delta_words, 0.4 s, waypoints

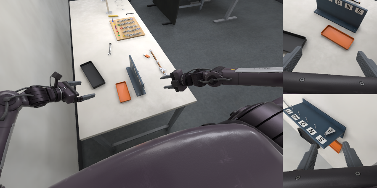R 138 574 450, -65 65 39, 38 72 -58, 50. L -294 525 366, 51 61 61, 76 2 -65, 110. Camera 743, 0 84 54, 100 0 0

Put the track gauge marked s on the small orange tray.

R left 33 down 36 away 45 tipnear 24 cw 6 tipleft 7 L right 0 tipaway 0
